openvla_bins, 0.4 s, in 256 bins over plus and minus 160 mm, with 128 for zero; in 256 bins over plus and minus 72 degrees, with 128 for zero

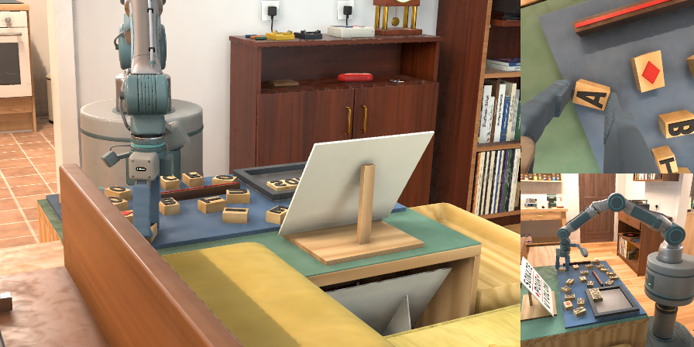R -211 95 1407, -2 96 28, 8 -28 96, 56. Base. Camera 515, 2 -96 -28

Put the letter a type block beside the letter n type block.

127 128 128 127 128 128 116 128 128 128
